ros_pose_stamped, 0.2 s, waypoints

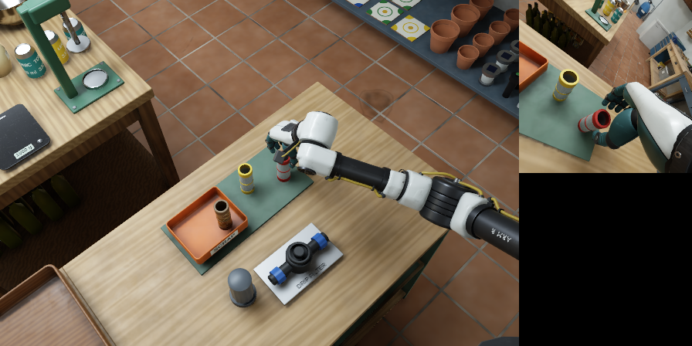R 487 -640 974, 0 1 -100, 67 -74 0, 53, tips 15 13 124, 21 80 126, 4 81 125, -13 81 122, -28 83 109. Base. Camera 472 69 2012, 6 -53 -84, -100 -3 -5
pose: {position: {x: 0.4874, y: -0.6397, z: 0.9740}, orientation: {x: -0.932, y: -0.361, z: -0.002, w: 0.003}}
gripper: {position: 0.0528}
thumb: {thumb_x: 0.0151, thumb_y: 0.0129, thumb_z: 0.1243}
index: {index_x: 0.0213, index_y: 0.0804, index_z: 0.1256}
middle: {middle_x: 0.0036, middle_y: 0.0810, middle_z: 0.1252}
ring: {ring_x: -0.0129, ring_y: 0.0815, ring_z: 0.1215}
little: {little_x: -0.0276, little_y: 0.0826, little_z: 0.1093}
base: {forward: 0.0000, left: 0.0000, turn_left: 0.000}

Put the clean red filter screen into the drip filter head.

pose: {position: {x: 0.4878, y: -0.6397, z: 0.9486}, orientation: {x: -0.933, y: -0.361, z: -0.002, w: 0.002}}
gripper: {position: 0.0459}
thumb: {thumb_x: 0.0151, thumb_y: 0.0171, thumb_z: 0.1243}
index: {index_x: 0.0214, index_y: 0.0780, index_z: 0.1256}
middle: {middle_x: 0.0036, middle_y: 0.0786, middle_z: 0.1252}
ring: {ring_x: -0.0129, ring_y: 0.0781, ring_z: 0.1215}
little: {little_x: -0.0276, little_y: 0.0794, little_z: 0.1092}
base: {forward: -0.0001, left: -0.0001, turn_left: 0.000}
